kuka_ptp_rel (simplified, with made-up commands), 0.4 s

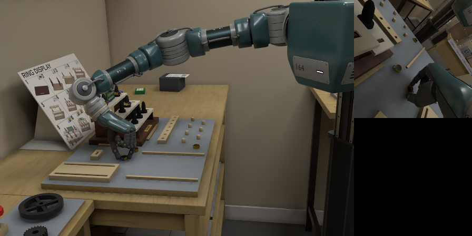R joints 80 34 -100 48 -60 100 29, 559 -238 34, 4 13 -99, -94 33 0, 8, tips 15 30 125, 15 63 126, 7 44 71, -10 40 62, -21 39 56. Torso joints 742. Base. Camera 782 802 478, -34 -89 -30, -93 37 -4

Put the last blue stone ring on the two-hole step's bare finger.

PTP_REL {A1 1.72, A2 -0.03, A3 -0.48, A4 1.10, A5 -1.28, A6 2.77, A7 -2.99}
GRIP(0.0)
SET_middle({middle_x 0.0, middle_y 0.1, middle_z -1.5})
SET_ring({ring_x -0.9, ring_y 0.9, ring_z -1.4})
SET_little({little_x 0.4, little_y 0.8, little_z -1.5})
